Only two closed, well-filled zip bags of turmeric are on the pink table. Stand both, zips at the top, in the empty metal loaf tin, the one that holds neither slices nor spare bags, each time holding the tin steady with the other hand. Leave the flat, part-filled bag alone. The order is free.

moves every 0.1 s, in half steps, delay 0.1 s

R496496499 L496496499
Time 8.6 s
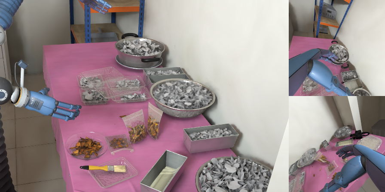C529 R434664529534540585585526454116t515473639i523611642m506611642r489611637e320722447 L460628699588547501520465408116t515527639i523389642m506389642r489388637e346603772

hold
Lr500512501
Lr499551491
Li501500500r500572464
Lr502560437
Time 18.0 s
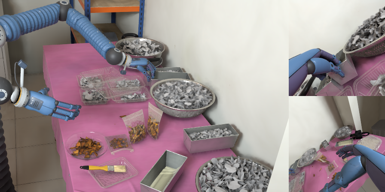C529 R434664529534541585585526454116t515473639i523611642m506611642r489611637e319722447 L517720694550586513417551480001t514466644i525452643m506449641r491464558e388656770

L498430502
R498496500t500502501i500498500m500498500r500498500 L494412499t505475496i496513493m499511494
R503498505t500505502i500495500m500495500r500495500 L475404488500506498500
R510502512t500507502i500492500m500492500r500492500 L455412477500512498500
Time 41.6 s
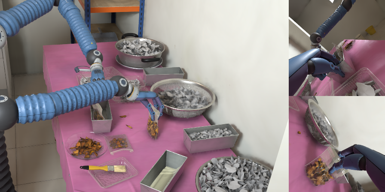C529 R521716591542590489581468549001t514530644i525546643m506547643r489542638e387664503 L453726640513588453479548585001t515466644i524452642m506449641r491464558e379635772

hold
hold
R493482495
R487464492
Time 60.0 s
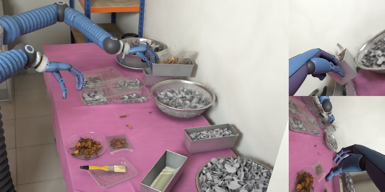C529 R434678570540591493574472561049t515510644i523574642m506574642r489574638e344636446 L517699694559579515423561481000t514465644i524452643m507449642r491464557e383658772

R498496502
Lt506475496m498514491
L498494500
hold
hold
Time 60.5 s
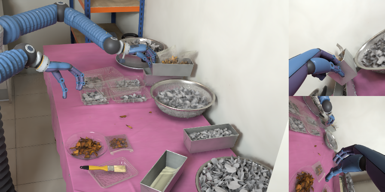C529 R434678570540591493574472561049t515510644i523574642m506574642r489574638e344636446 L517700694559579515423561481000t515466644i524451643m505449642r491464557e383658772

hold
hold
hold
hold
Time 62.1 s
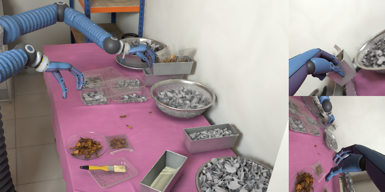C529 R434678570540591493574472561049t515510644i523574642m506574642r489574638e344636446 L518700694559579515423561481000t514466644i524451643m505450642r491464557e383658772

hold
hold
hold
hold
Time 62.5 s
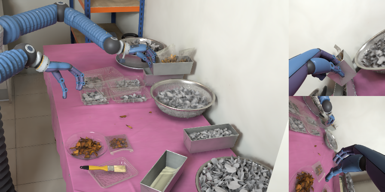C529 R434678570540591493574472561049t515510644i523574642m506574642r489574638e344636446 L518700694559579515423561481000t514466644i524451643m505450642r491464557e383658772

hold
hold
hold
hold
hold
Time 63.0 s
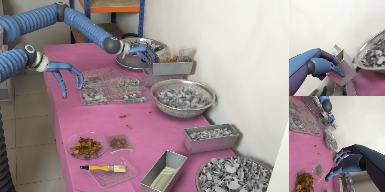C529 R434678570540591493574472561049t515510644i523574642m506574642r489574638e344636446 L518700694559579515423561481000t514466644i524451643m505450642r491464557e383658772

hold
L496508499
L496522497501500496500
L498538498
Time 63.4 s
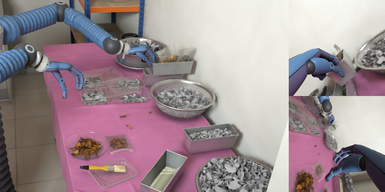C529 R434678570540591493574472561049t515510644i523574642m506574642r489574638e344636446 L517700694559579515423561481000t514465644i524451643m505450642r491464557e383658772

L498546498503498496500
L496552497
L496554497500500498500
L498546498
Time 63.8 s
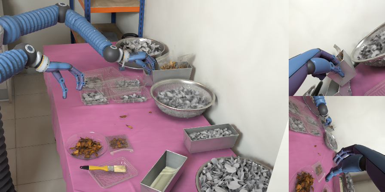C529 R434678570540591493574472561049t515510644i523574642m506574642r489574638e344636446 L517711694560578516424562481000t514466644i524451643m505450642r491464557e385660771

L498536498
L496530497t502475496i496515492
L496524497
L498520498
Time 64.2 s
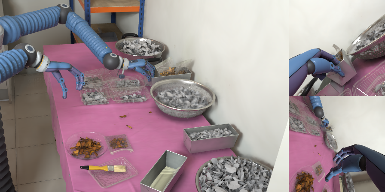C529 R434678570540591493574472561049t515510644i523574642m506574642r489574638e344636446 L518721693560578515424562481000t514465644i524451643m505450641r491464557e387661770

L498518500500500500500t502481498i497511495m500509495
L498510500t501494500i499504499m500503499
Lt500500501i500499500m500499500
Lt500501500
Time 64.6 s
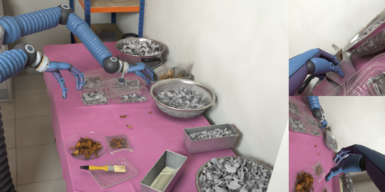C529 R434678570540591493574472561049t515510644i523574642m506574642r489574638e344636446 L518726693560578515424562481001t514466644i524451643m505450642r491464557e388662769

Li500499499m500500499
Lm500500499
R498498500 Lt500501500i500497499m500497499
Lt501506501i500492500m500493500r500502504
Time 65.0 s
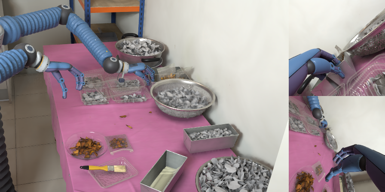C529 R434678570540591493574472561049t515510644i523574642m506574642r489574638e344636446 L518726693560578515424562481005t514469644i524449643m505448642r491464557e389662769

Lt501508501i499491500m501491501r500504507
Lt501505500i500495500m501495501r500504508
Lt500501500m501500500r500501507
Lt500499500i500501500m501503500r500501505
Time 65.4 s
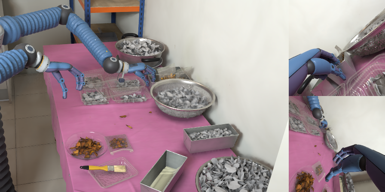C529 R434678570540591493574472561049t515510644i523574642m506574642r489574638e344636447 L518726693560578515424562481021t514476645i524441642m506439642r491468564e388662769

Lr500500504
Lm500501500
hold
hold
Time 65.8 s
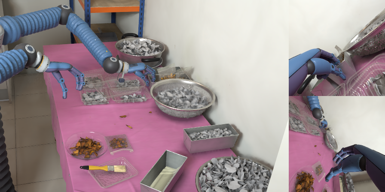C529 R434678570540591493574472561049t515510644i523574642m506574642r489574638e344636447 L518726693560578515424562481018t515475645i524442642m506442642r491468570e388662769

hold
hold
L496494497
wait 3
L498478500
L496458499t500502500i500498500m500497500
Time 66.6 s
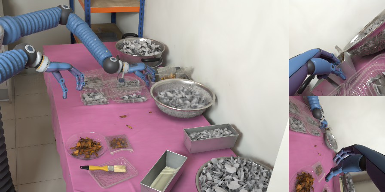C529 R434678570540591493574472561049t515510644i523574642m506574642r489574638e344636447 L517725693560578515424562481018t515475645i524442642m506442642r491468570e388662769

L486434496t500506500i500495500m500494500
L471420492t500509500i500492500m500491500
L445420486t500511500i500490500m500490500
L424432479t500511499i500489500m500490500e465490519
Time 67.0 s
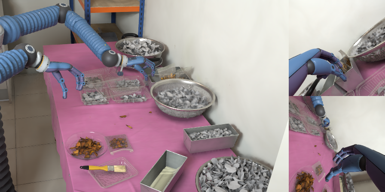C529 R434678570540591493574472561049t515510644i523574642m506574642r489574638e344636446 L515714692560578515424562481029t514480645i524437642m506436642r491468570e385659771

L416440478e465494519
L422450481e467496515
L440458485
L459474490
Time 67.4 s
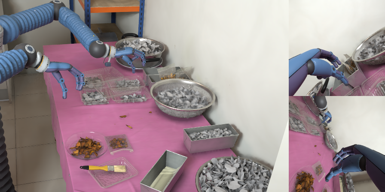C529 R434678570540591493574472561049t515510644i523574642m506574642r489574638e344636446 L499701688561578515424563481049t514490644i524426642m506426642r491468570e376657776

L479484493
R498496498
hold
hold
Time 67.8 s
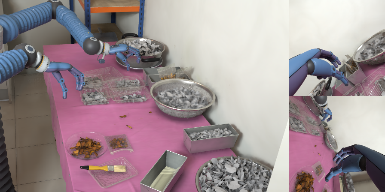C529 R434678570540591493574472561049t515510644i523574642m506574642r489574638e345636447 L493698687560578515424562481049t514490644i524426642m506426642r491468570e374657777

hold
hold
hold
hold
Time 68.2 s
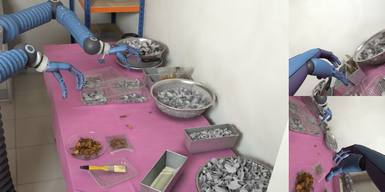C529 R434678570540591493574472561049t515510644i523574642m506574642r489574638e344636447 L493698687560578515424562481049t514490644i524426642m506426642r491468570e374657777

hold
hold
hold
hold
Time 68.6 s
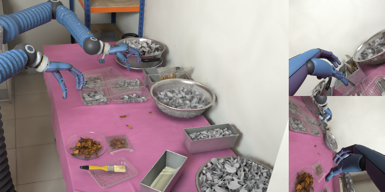C529 R434678570540591493574472561049t515510644i523574642m506574642r489574638e344636447 L493698687560578515424562481049t514490644i524426642m506426642r491468570e374657777

done
